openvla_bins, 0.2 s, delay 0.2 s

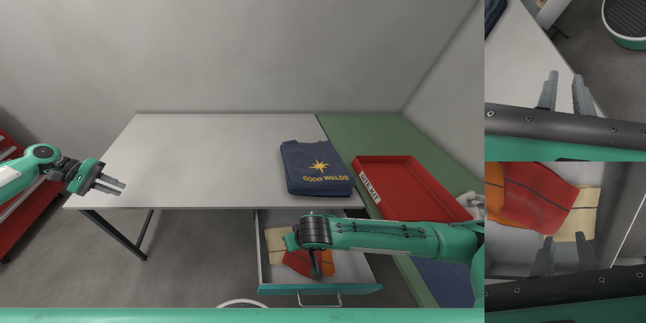R 188 293 627, 2 54 84, -97 20 -11, 28. L -421 94 607, 76 48 43, -56 83 6, 20. Base. Head 0 45. Camera 1470, 0 -71 -71

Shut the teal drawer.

127 130 129 141 117 109 66 128 128 128 128 128 128 46 128 128 128 128 128
